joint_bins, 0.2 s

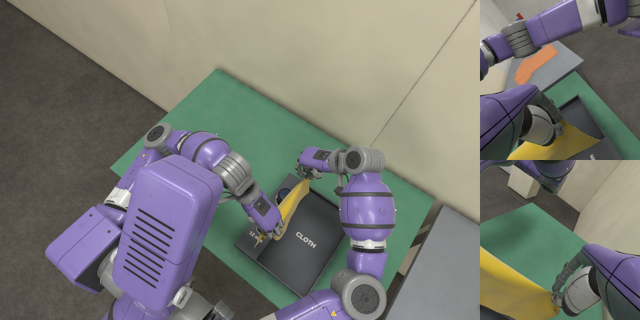R joints 129 34 -74 71 116 -85 -48, 578 -101 206, 0 0 -100, 1 100 0, 0, tips 17 43 122, 21 56 124, 4 43 124, -12 47 121. L joints 119 19 -59 115 95 -82 6, 372 -84 204, 0 1 -100, 0 100 1, 0, tips 16 -58 118, 20 -69 125, 4 -71 124, -13 -67 121. Torso joints 307. Base. Camera 164 -185 1041, 36 29 -89, 61 -79 -1

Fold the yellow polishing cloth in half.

112 140 129 138 123 136 118 0 128 128 128 128 128 128 128 128 128 128 128 128 115 122 114 130 107 138 129 0 128 128 128 128 128 128 128 128 128 128 128 128 128 128 128 128
